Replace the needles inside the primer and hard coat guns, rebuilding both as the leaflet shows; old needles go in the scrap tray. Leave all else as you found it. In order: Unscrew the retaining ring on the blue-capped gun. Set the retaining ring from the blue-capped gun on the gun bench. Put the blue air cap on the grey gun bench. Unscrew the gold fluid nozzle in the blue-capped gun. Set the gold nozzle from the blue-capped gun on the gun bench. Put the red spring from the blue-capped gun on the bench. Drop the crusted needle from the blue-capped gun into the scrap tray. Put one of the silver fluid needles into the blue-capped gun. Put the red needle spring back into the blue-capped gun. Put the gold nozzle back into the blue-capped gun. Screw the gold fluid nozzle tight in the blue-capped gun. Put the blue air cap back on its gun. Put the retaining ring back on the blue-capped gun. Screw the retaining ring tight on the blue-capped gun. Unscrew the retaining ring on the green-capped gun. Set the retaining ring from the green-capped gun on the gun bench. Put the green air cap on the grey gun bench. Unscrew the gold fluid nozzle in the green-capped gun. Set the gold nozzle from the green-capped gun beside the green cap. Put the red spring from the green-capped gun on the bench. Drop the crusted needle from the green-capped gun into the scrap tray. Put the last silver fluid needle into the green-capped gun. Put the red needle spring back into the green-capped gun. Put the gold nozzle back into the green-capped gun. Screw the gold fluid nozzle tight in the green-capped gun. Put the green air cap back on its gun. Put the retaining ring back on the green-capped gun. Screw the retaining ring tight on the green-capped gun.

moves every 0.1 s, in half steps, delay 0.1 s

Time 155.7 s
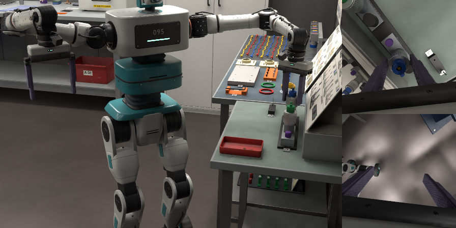C522 R401638630500600500411500455128e357588688 L623672703500600500416500554056e608602776

L500500500500390500500e500492498
L500502500500390500500
L500500500500390500500
L500500500500390502500
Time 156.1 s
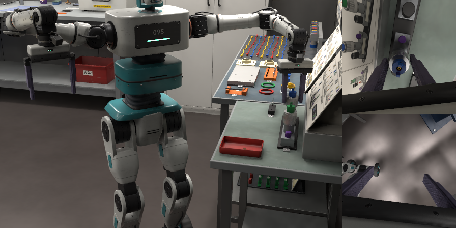C522 R401638630500600500411500455128e357588688 L623672702501600500404501474056e608602776

L500500500500390502500
L500500500500390500500e500494498
L500500500500390500500
L500500500500390500500
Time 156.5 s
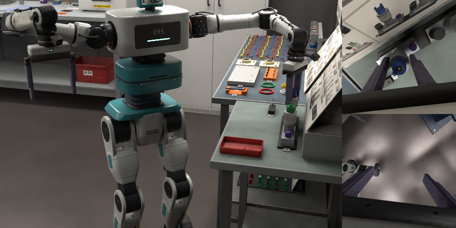C522 R401638630500600500411500455128e357588688 L623672702500600500455500411056e608601776

L500500500500390500500
L500500500498390500500e500494500
L498500500498388500500
L500500500500388500500
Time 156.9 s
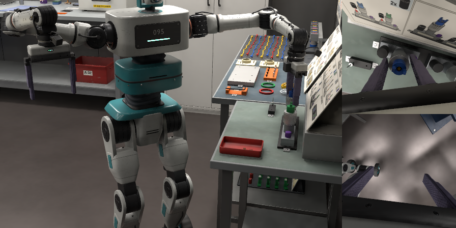C522 R401638630500600500411500455128e357588688 L623672702500600500536500407056e608601776

L500500500500390500500
L500500500500390500500
L500500500500398500500e500494498
L500500500500436500500
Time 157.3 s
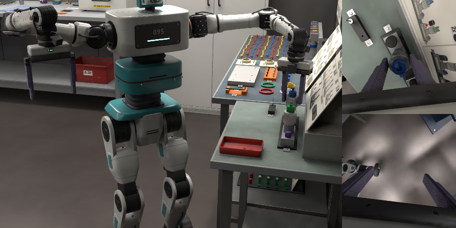C522 R401638630500600500411500455128e357588688 L623672703500600500592500462056e608601776

hold
hold
L500500500498500500460
L500500500500500500460
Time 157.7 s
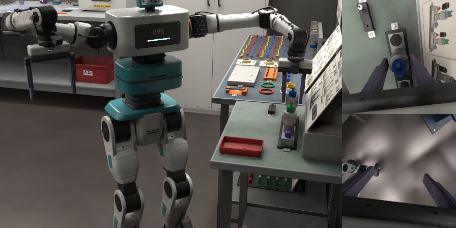C522 R401638630500600500411500455128e357588688 L623672702500600500596500471056e608601776

L500500500500500500460
hold
hold
L500500500500500500460
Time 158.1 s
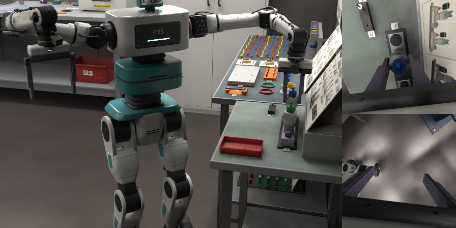C522 R401638630500600500411500455128e357588688 L623672702500600500596500471046e608601776

L500500500500500500490
L500500500500500500490
L500500500500500500490
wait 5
L500500500500546500500
L500500500500594500500
L500500500500610500500
L500500500500610500500e500496498
